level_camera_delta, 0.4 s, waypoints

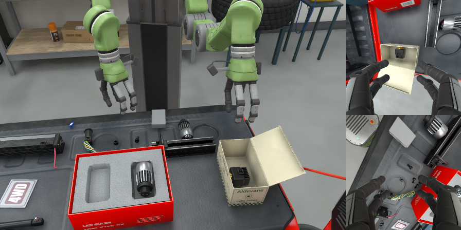R -161 552 687, 11 98 -16, 66 -19 -73, 70, tips 18 -46 147, 18 39 147, -18 39 147, -18 -39 147. L 186 487 574, 5 94 -35, -9 35 93, 63, tips 18 40 147, 18 -40 147, -18 -39 147, -18 39 147. Camera 686, 1 65 76, 100 -1 0

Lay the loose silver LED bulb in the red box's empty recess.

R566506501492466505485t500507500i500498500m500498500r500502500 L498496508501500499499t500500500i500500500m500500500r500500500
